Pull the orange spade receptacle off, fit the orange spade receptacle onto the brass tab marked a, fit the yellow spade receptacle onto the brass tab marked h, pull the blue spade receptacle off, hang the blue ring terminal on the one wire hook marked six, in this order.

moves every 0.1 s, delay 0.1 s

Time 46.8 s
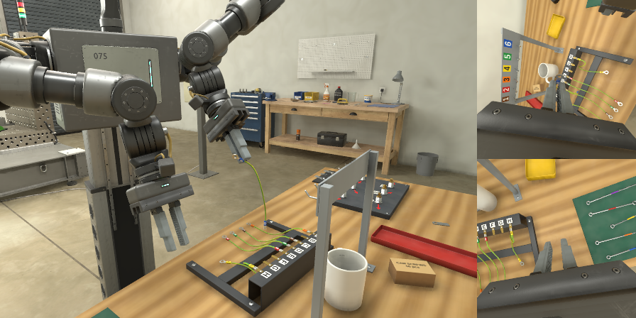C517 R470583372532590470431500428018e396505367 L504549406543574447434565537005e514457465

L519484470482474518500
L520488469483475518500
L520490468482475518500
L520493467482476518500
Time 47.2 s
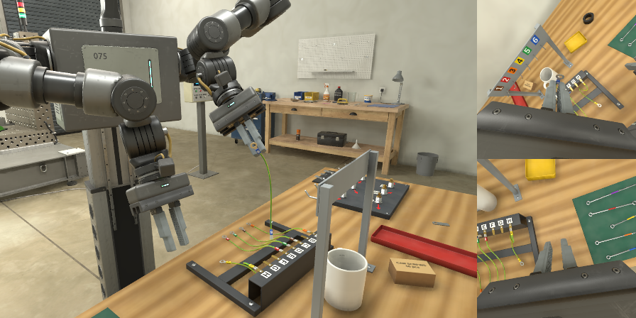C517 R470583372532590470431500428018e396505367 L512543393544571445413549495005e518461467

L520496465481476518500
L521500464482476518500
L521503464482476519500
L517507470486480516500
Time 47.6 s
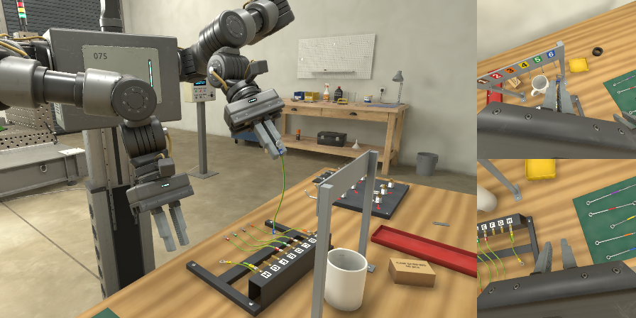C517 R470583372532590470431500428018e396505367 L520541380545569443413520455005e520469465

L511513479491486512500
L504518489497492508500
L500521497501497506500
L497522501503499504500
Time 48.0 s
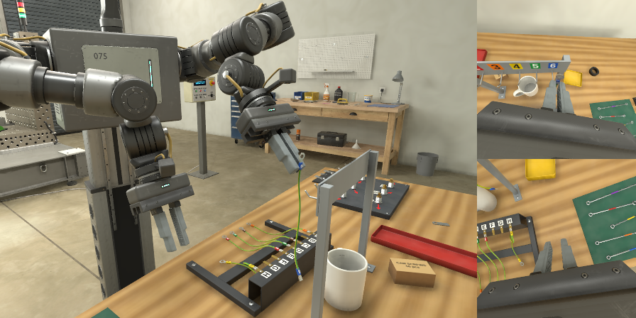C517 R470583372532590470431500428018e396505367 L525546372545570444421502439005e520475462

L497523503504500504500
L497521503504500503500
L497518503504500503500
L497512502503500502500
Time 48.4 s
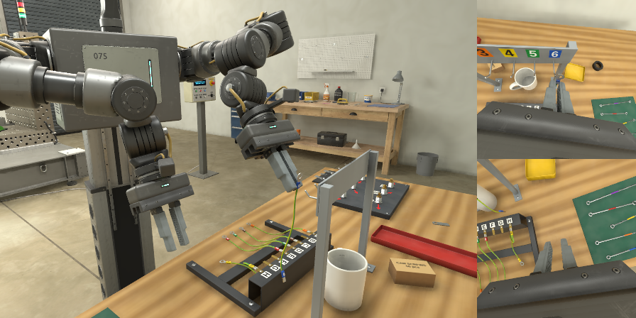C517 R470583372532590470431500428018e396505367 L524555373541575448421500439005e520480461

L498506501
hold
hold
hold
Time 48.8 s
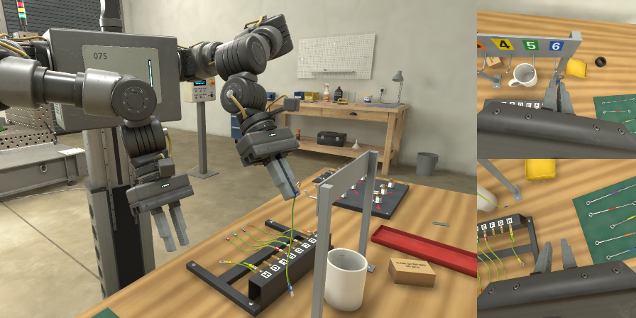C517 R470583372532590470431500428018e396505367 L523558373540577450421500438005e520482460

hold
L500500500
hold
hold
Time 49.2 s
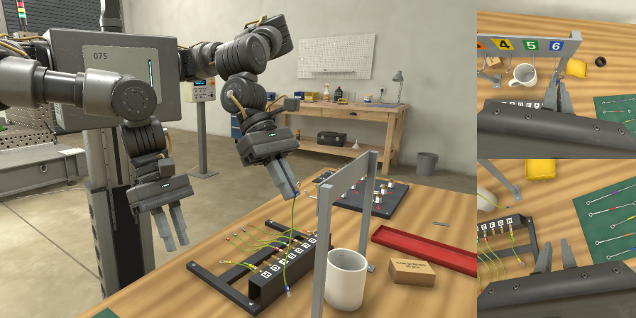C517 R470583372532590470431500428018e396505367 L523558373540577450421500439005e520482460

hold
hold
hold
hold
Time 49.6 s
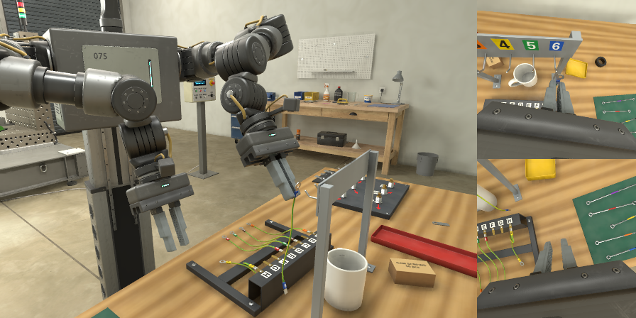C517 R470583372532590470431500428018e396505367 L523558373540577450421500439005e520482460

hold
hold
hold
hold
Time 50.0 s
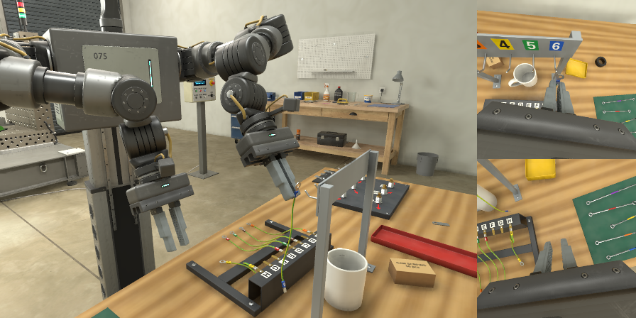C517 R470583372532590470431500428018e396505367 L523558373540577450421500439005e520482460

hold
L504501500
L507502499
L508504498
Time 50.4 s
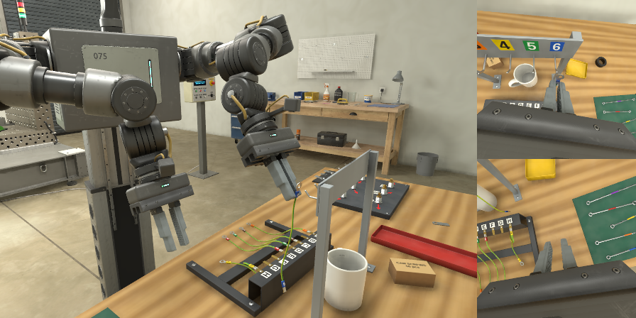C517 R470583372532590470431500428018e396505367 L524558373540577450421500438005e520483460

L507504497
L506505496
L505505496
L505505496
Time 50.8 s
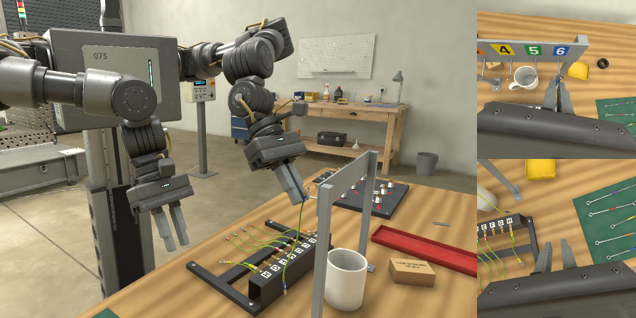C517 R470583372532590470431500428018e396505367 L527560372540577450421500439005e520484460

L506504496
L506502495
L506501495
hold
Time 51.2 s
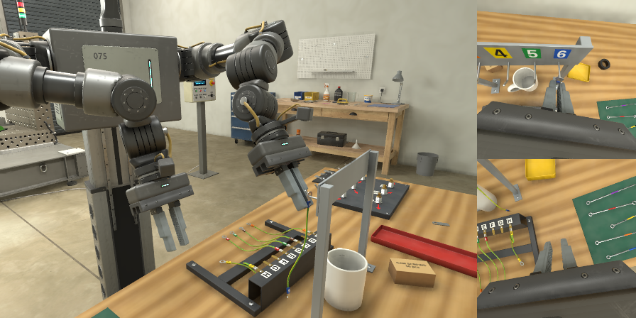C517 R470583372532590470431500428018e396505367 L529562370540577450421500439005e520486459

hold
hold
hold
hold
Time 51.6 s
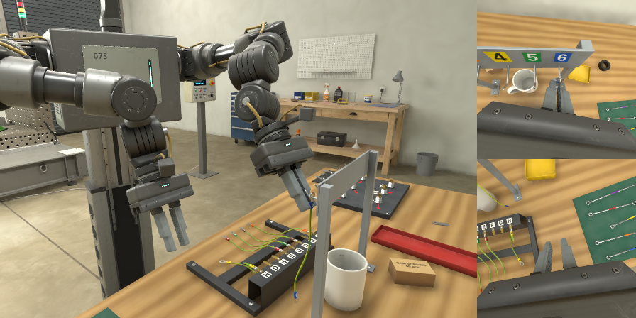C517 R470583372532590470431500428018e396505367 L529562369540577449421500439005e519486459

hold
hold
hold
hold
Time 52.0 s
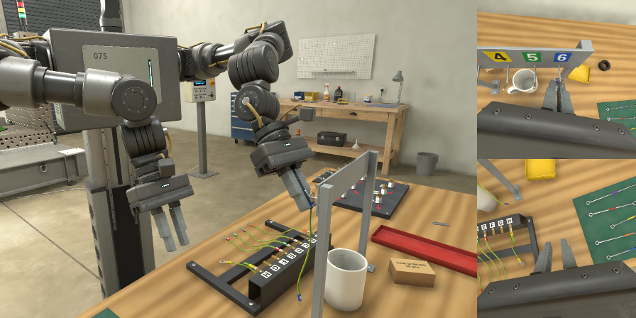C517 R470583372532590470431500428018e396505367 L529562369540577450421500439005e519486459

hold
hold
hold
hold
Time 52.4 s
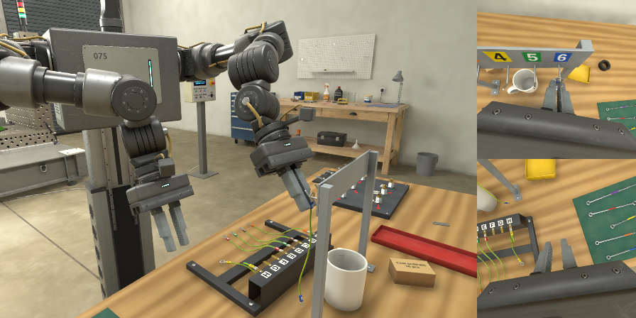C517 R470583372532590470431500428018e396505367 L529562369540577450421500439005e519486459

L500500500500500500521
hold
hold
hold
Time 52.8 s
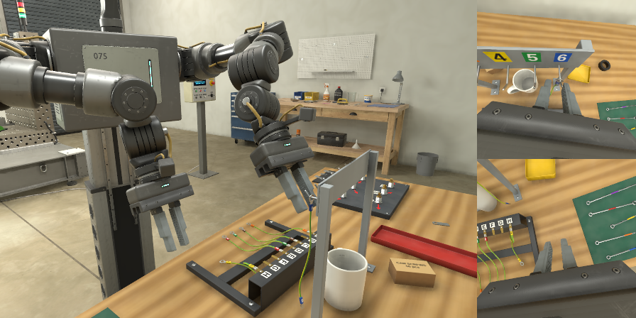C517 R470583372532590470431500428018e396505367 L529562369540577450421500439026e519486459

hold
hold
L500500501
L496500504
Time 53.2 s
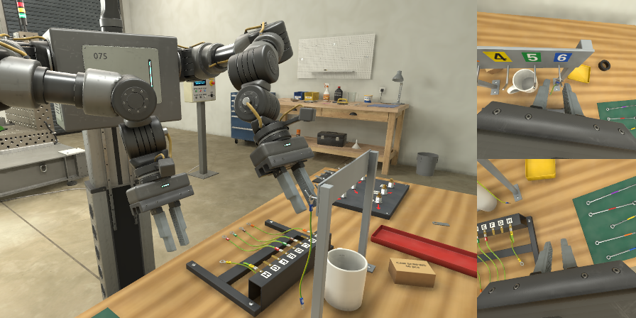C517 R470583372532590470431500428018e396505367 L529562369540577450421500439026e519486459

L492500507
L486500511e501494502
L483500513
L478496517
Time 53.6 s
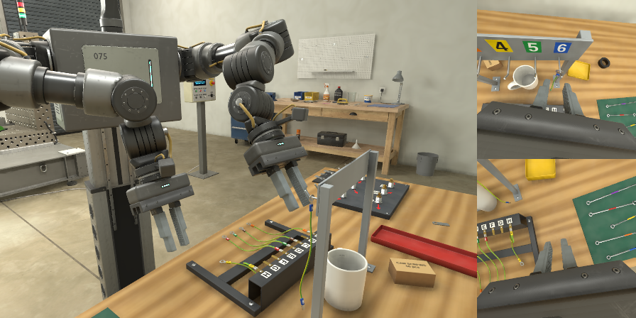C517 R470583372532590470431500428018e396505367 L525562373540577449421500439026e520484460

L474492521
L469487525
L466485527
L472488522
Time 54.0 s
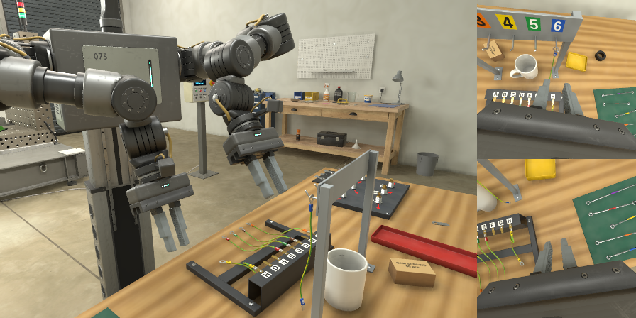C517 R470583372532590470431500428018e396505367 L515559381540576449421500439026e521481461

L480491515
L490497507
L497499503
hold
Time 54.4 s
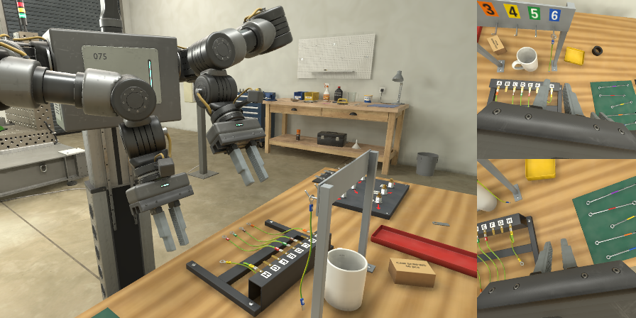C517 R470583372532590470431500428018e396505367 L508556386540577449421500439026e519478461

hold
hold
hold
hold
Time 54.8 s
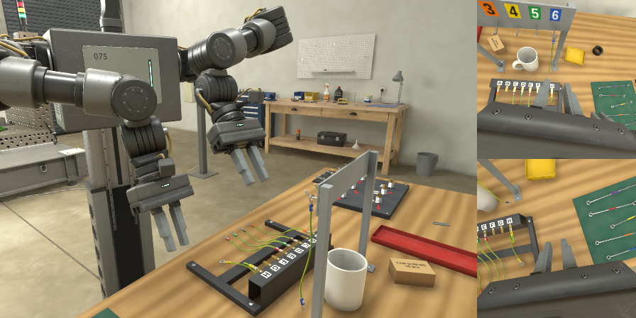C517 R470583372532590470431500428018e396505367 L508556386540577450421500439026e519477461

hold
hold
hold
hold
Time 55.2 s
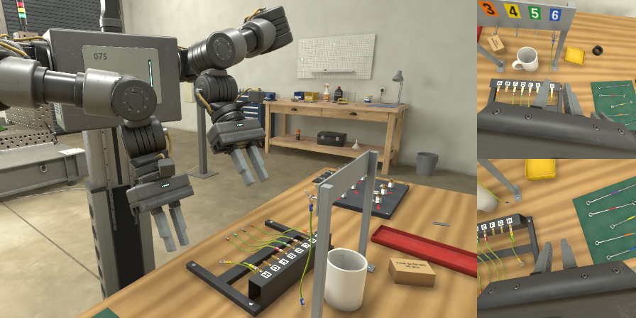C517 R470583372532590470431500428018e396505367 L508556386540577450421500439026e519477461

hold
hold
hold
hold
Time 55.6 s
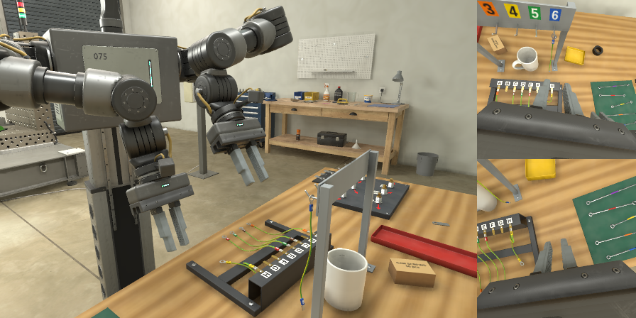C517 R470583372532590470431500428018e396505367 L508556386540577450421500439026e519477461

done
